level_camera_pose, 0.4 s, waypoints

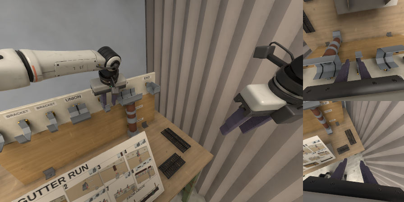R 242 262 254, -3 94 34, 99 0 10, 52. L -206 337 494, -26 91 33, -80 -1 -59, 32. Base. Camera 656, 0 54 84, 100 0 0
R561566314497594534599500510052 L448584374474591533420499441032 B500500500

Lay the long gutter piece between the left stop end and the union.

R561565313496594534599500510052 L448564358476591533420500440020
